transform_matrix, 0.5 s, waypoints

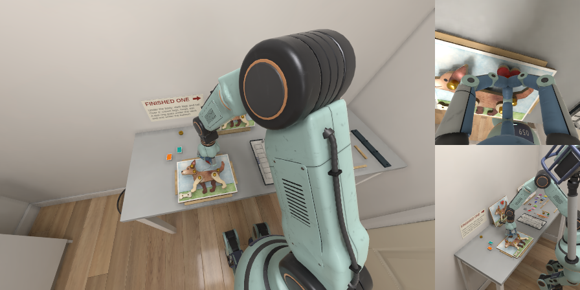R 405 157 39, 0 0 -100, -28 -96 0, 0, tips 0 -7 133, 7 4 133, -7 4 133. Base. Camera 46 195 665, 57 -12 -81, -21 -98 0
matrix: 0.960 -0.280 0.003 0.405 -0.280 -0.960 -0.001 0.157 0.004 0.000 -1.000 0.039; gripper: 0.000; thumb: 0.000 -0.007 0.133; index: 0.007 0.004 0.133; middle: -0.007 0.004 0.133
base: 0.000 0.000 0.000

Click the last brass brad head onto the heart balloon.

matrix: 0.960 -0.279 0.002 0.405 -0.279 -0.960 -0.002 0.156 0.003 0.001 -1.000 0.035; gripper: 0.050; thumb: 0.000 -0.032 0.137; index: 0.031 0.018 0.138; middle: -0.032 0.018 0.138
